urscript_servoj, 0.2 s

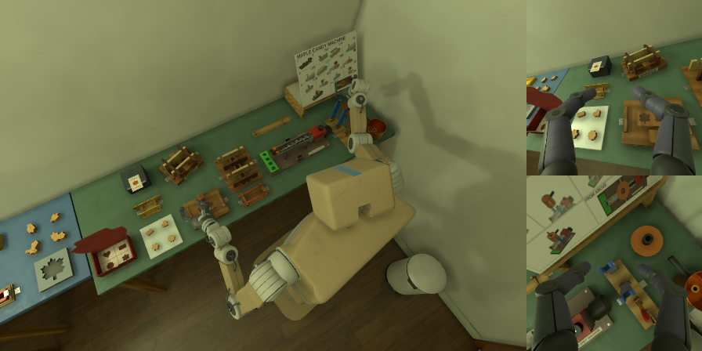R joints 47 28 25 65 13 -86 89, 512 -671 210, 42 -33 -85, -74 -67 -11, 66, tips 0 -42 146, 0 41 146. L joints -2 23 -6 133 7 -63 93, 481 338 241, 92 10 -37, -1 -96 -28, 51, tips 0 34 145, 0 -33 146. Torso joints 622. Base. Camera -12 334 1303, 35 -28 -89, -62 -78 1
servoj([0.8235, 0.4954, 0.4335, 1.1333, 0.2335, -1.4937, 1.5511]) # right
rq_move(121) # right
set_thumb([0.000, -0.042, 0.146]) # right
set_index([0.000, 0.041, 0.146]) # right
servoj([-0.0344, 0.4054, -0.0994, 2.3156, 0.1141, -1.0916, 1.6197]) # left
rq_move(152) # left
set_thumb([0.000, 0.034, 0.145]) # left
set_index([0.000, -0.033, 0.146]) # left
set_torso([0.622])
set_base([0.000, 0.000, 0.0000])

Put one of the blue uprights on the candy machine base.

servoj([0.7447, 0.3257, 0.8911, 1.4079, -0.0226, -1.4968, 1.1641]) # right
rq_move(120) # right
set_index([0.000, 0.041, 0.147]) # right
servoj([-0.0332, 0.4050, -0.0999, 2.3131, 0.1144, -1.0908, 1.6192]) # left
set_index([0.000, -0.034, 0.146]) # left
set_base([0.000, 0.000, -0.0005])
